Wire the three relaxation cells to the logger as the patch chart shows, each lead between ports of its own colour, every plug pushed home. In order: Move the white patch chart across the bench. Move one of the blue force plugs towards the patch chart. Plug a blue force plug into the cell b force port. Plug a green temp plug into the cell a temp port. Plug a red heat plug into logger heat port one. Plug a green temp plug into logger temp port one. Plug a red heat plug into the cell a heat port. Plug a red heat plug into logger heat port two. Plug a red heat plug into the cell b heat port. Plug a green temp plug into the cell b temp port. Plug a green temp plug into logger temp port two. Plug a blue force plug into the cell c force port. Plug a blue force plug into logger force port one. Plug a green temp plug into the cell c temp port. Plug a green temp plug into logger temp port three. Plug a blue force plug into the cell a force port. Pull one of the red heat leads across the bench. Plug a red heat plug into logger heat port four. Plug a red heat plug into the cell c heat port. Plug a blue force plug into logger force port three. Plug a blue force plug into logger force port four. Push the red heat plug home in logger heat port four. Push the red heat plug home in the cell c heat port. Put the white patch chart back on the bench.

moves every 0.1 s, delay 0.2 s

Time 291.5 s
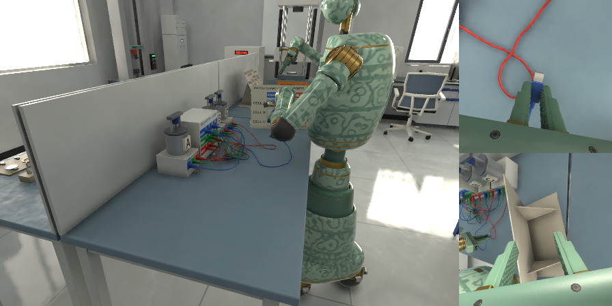C523 R585541687449575458502550587050e668538683 L557605560485597518575500566014e552568481

L454478487501486500500
L454478486500487500500
L455478486500487501500
L455477486500486502500e491483494
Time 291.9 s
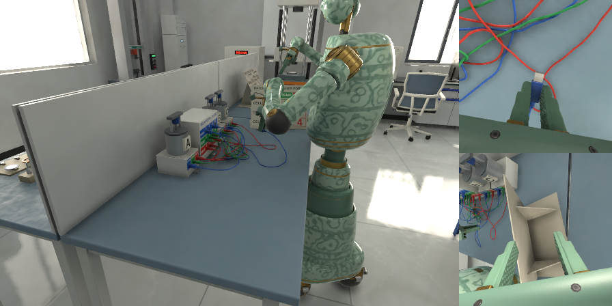C523 R585541687449575458502550587050e668538683 L539595554481597515562500579014e545559475

L455478487500487501500
L456481488500488501500
L458485489501488501500
L463493493501491501500
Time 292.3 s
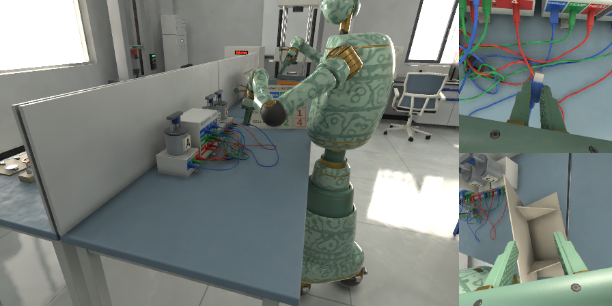C523 R585541687449575458502550587050e668538683 L519586548478597511545500589014e541551473

L469502497500494501500
L476510501
L481513504500499501500
L486511505
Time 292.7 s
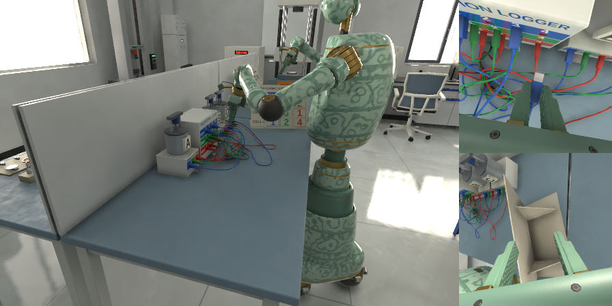C523 R585541687450575458502550587050e668538683 L503583545476597508532500595014e538548474

L491507503
L495503502
L497501501
L499500501
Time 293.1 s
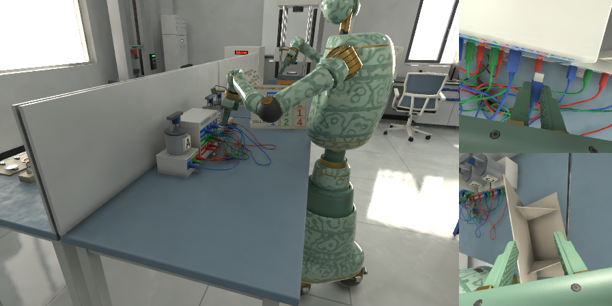C523 R585541687450575458502550587050e668538683 L496587546475597508531500595014e538550477

hold
hold
hold
L499499500
L498500501
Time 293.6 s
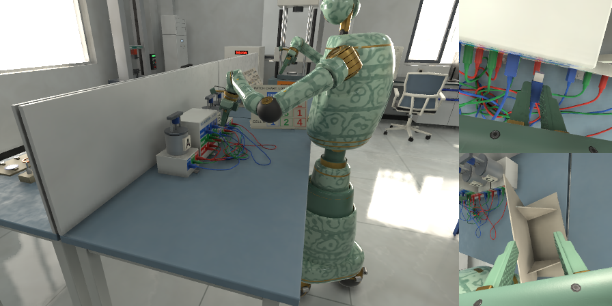C523 R585541687450575458502550587050e668538683 L495588547475597508531500595014e538550478

L496500502500499500500e500503506
L495500503
L495500503
L496499502
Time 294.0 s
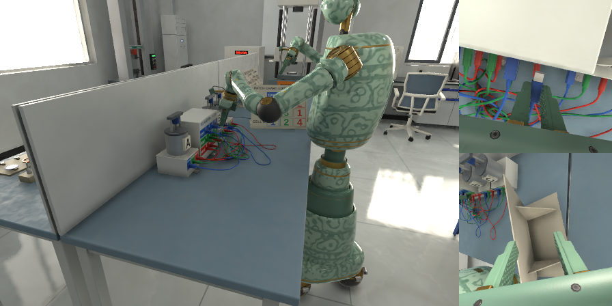C523 R585541687450575458502550587050e668538683 L494588547475597508531500595014e538551479

L496499501
L496500501
L497500501
hold
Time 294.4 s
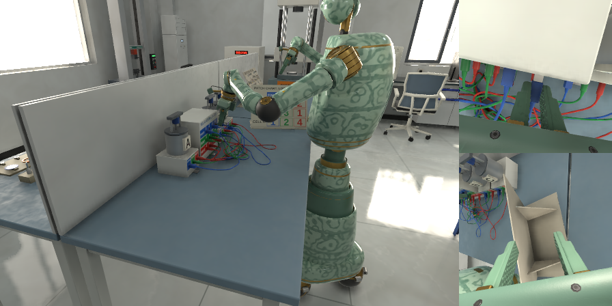C523 R585541687450575458502550587050e668538683 L492588548475597507531501595014e538551481

L499499500
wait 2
L499499500
L497499501
L495499502
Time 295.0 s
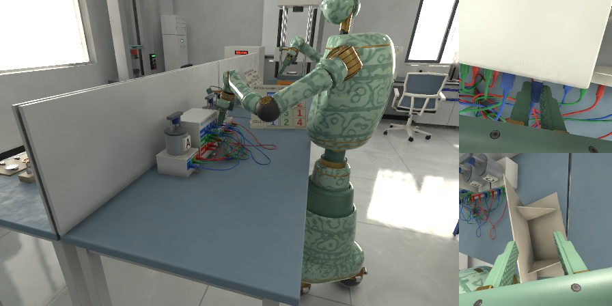C523 R585541687450575458502550587050e668538683 L491588548475597507531501595014e538551482

L493499502
L492499502500500501500
L491499503
L491499503
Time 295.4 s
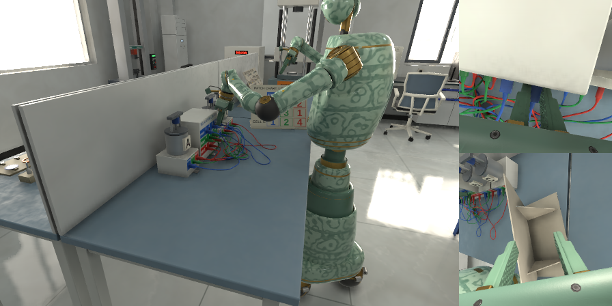C523 R585541687449575458502550587050e668538683 L490588549476597507531501595014e537550483

L492499502
hold
hold
hold
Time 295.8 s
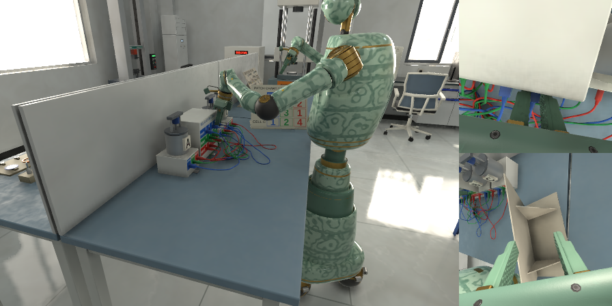C523 R586541687449575458502550587050e668538683 L489588549477597507531501595014e537550484

L498499500
L501499499
L502499499
hold
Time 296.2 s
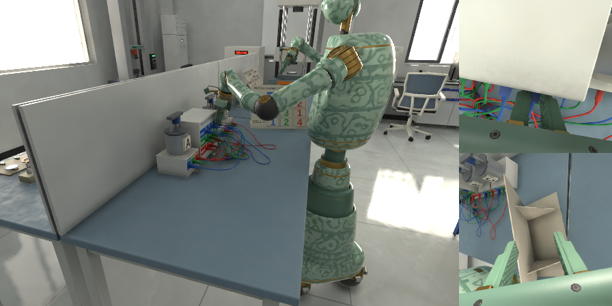C523 R585541687449575458502550587050e668538683 L489588549476597507531501595014e537550484

hold
L502499500500500500510
hold
hold
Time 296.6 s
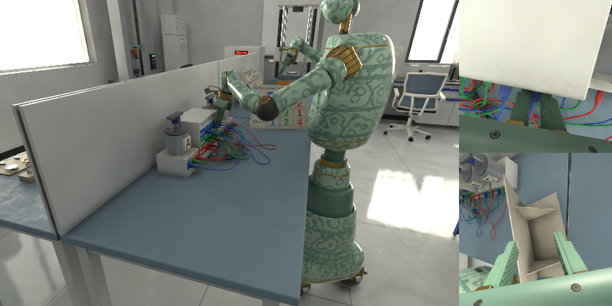C523 R585541687450575458502550587050e668538683 L489588549475597507530501595014e537550483

hold
L501497499
L502493499
L505486499
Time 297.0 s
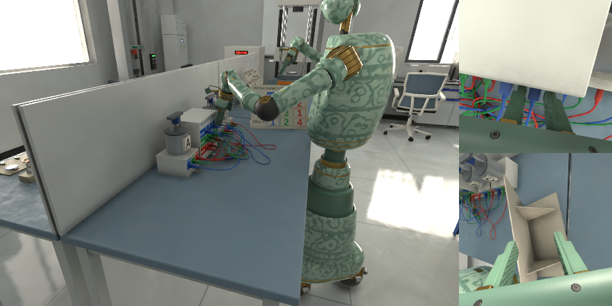C523 R585541687450575458502550587050e668538683 L489588549475597507530501595024e537550483

L509478498499500501500
L512477501496500503500
L512484506493500507500
L512491511490501510500
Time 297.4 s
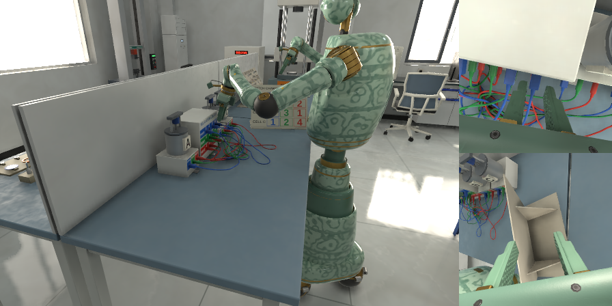C523 R585541687450575458502550587050e668538683 L492580549473596506530502595024e536547482

L513497515487501513500
L513501517485501514500
L513502517485502514500
L512505514485503513500e494489528
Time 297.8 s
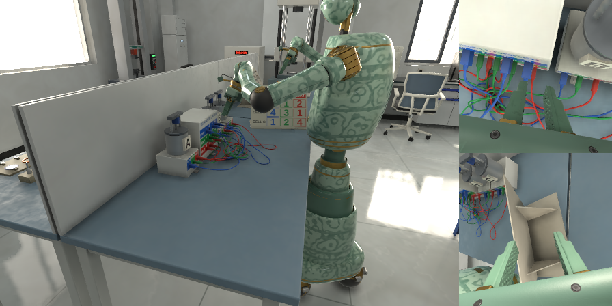C523 R585541687450575458502550587050e668538683 L497577554458590491529523593024e533543487

L511512510485503511500e494484526
L509519505485503510500e495483526
L507524501485502509500e497487526
L504526498487502507500e500492523
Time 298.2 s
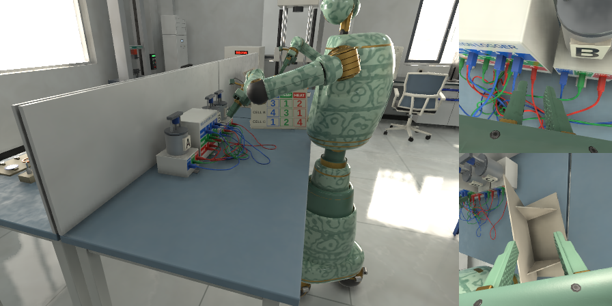C523 R585541687450575458502550587050e668538683 L502581559441576474526549583024e530539500

L500524496490502505500e502500516
L496520493493501503500
L493519490
L490516490
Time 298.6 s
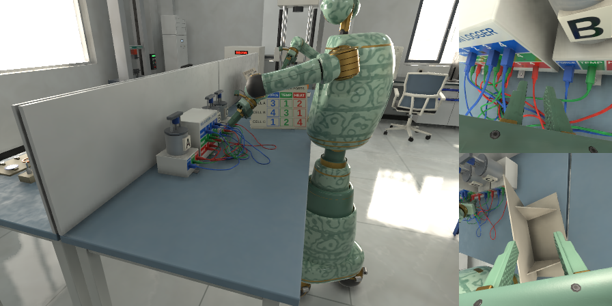C523 R585541687450575458502550587050e668538683 L503592558433564463523566572024e530535509

L489515489
L491512491
L495508494
L497504497
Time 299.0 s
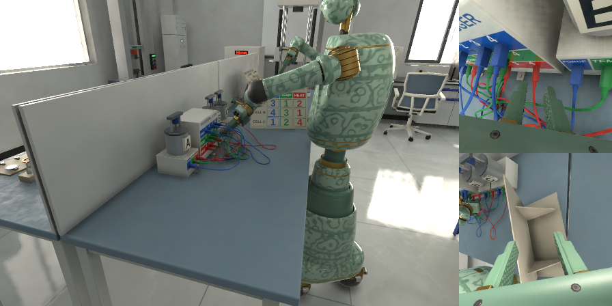C523 R585541687450575458502550587050e668538683 L498599554433563462522567571024e531540507

hold
L500500499
hold
hold
L498501499500500500497
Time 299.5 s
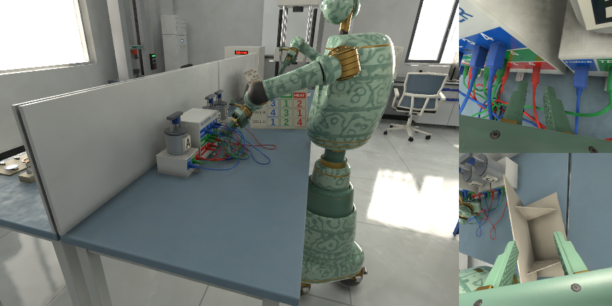C523 R585541687450575458502550587050e668538683 L497601553433563462523567571024e531541505

L495503497
L492506495
L490508494
L490508495
L491507495
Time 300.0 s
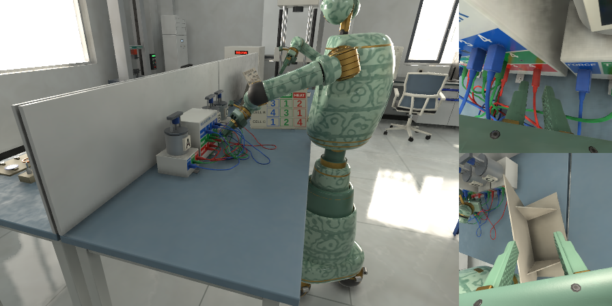C523 R585541687450575458502550587050e668538683 L495602552433563462523567571021e531542504

L492507496
L493506496500500501500
L495504497
L497503498
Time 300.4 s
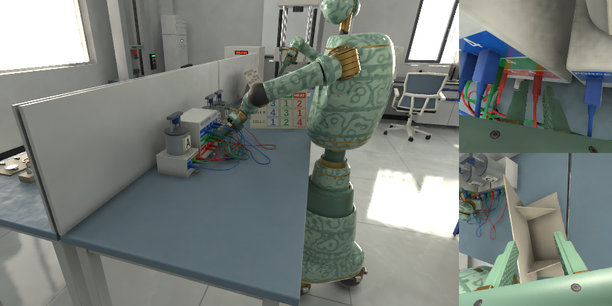C523 R585541687450575458502550587050e668538683 L491606550433563462523567571021e532543504

L498501499
hold
hold
hold
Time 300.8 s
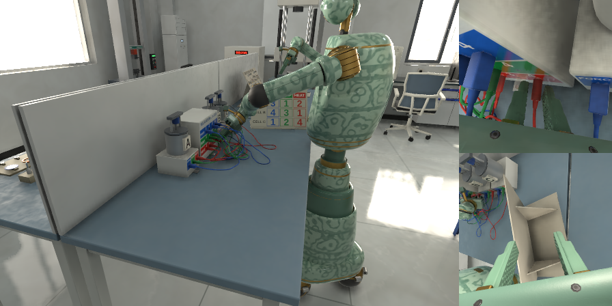C523 R585541687450575458502550587050e668538683 L489607549432563462522567571021e532543503

L501500500500500500479
hold
hold
hold
hold
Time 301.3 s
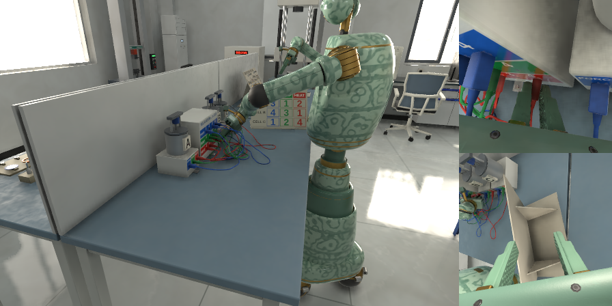C523 R585541687450575458502550587050e668538683 L489607549432563462522567571012e532543503

hold
L499499500
L498499500
L496499501
L494500502
L493500502
hold
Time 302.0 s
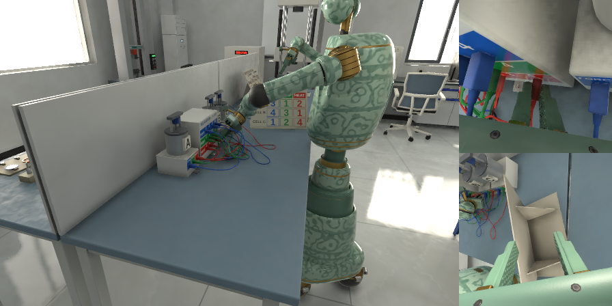C523 R586541687449575458502550587050e668538683 L489607549433563461522567571012e532543504

L493499501
hold
hold
L497499500
L501499499
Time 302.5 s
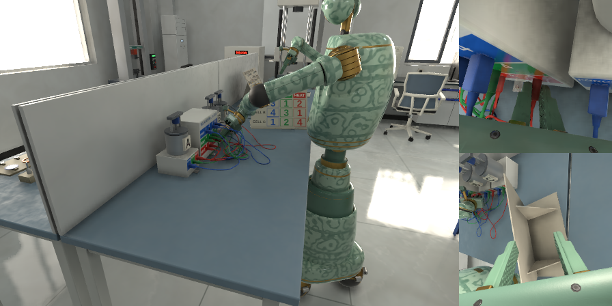C523 R586541687449575458502550587050e668538683 L489607549433563461522567571012e532543504

hold
hold
L501499500
hold
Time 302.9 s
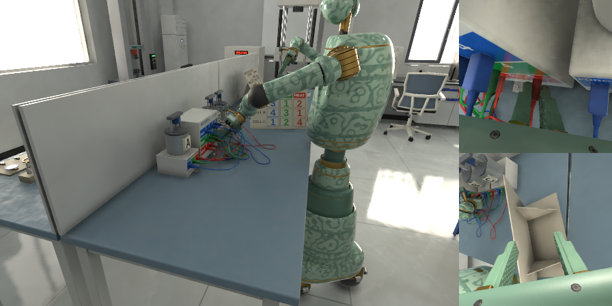C523 R585541687450575458502550587050e668538683 L489607549432563462522567571012e532543503

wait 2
L502499499
hold
L503499499
hold
